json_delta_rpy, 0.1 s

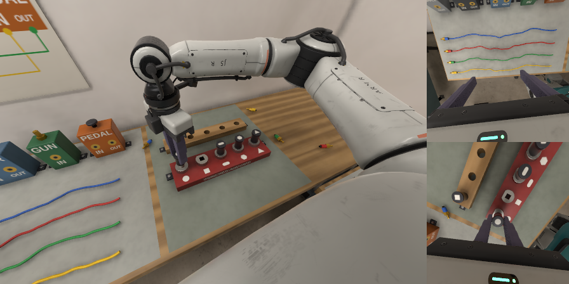R 431 -75 93, 0 0 -100, -96 -27 0, 32. L 365 474 282, 0 0 -100, 0 -100 0, 128. Base. Head -28 46. Camera 141 -38 437, 61 -32 -72, -47 -88 0

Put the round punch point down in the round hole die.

{"right": {"position": {"x": 0.1, "y": -0.1, "z": -4.8}, "grip": 0.15}}
